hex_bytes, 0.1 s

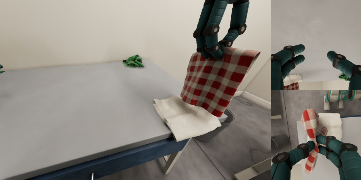R 180 42 217, 7 98 -18, -97 3 -25, 0, tips 0 -9 144, 12 7 145, -12 8 146. L -381 83 215, 35 92 19, -29 -9 95, 43, tips 0 31 145, 12 -29 146, -12 -30 147. Base. Head -14 34. Camera 983, 0 56 83, 100 0 0

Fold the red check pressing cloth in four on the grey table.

80675782989E803820FFF800800800800800800800800800800800800800800800A81800800800800800800800800800800800800800800
